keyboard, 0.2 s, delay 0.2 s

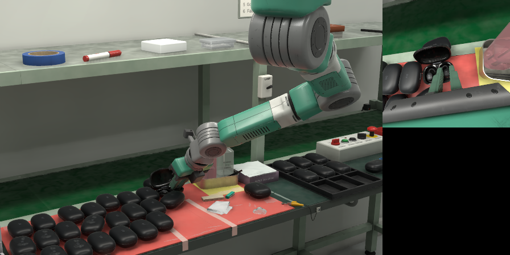R -42 607 1561, -42 74 52, 78 0 62, 16. Camera 639, 0 27 96, 100 0 0

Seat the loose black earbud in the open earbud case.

> w1 z15
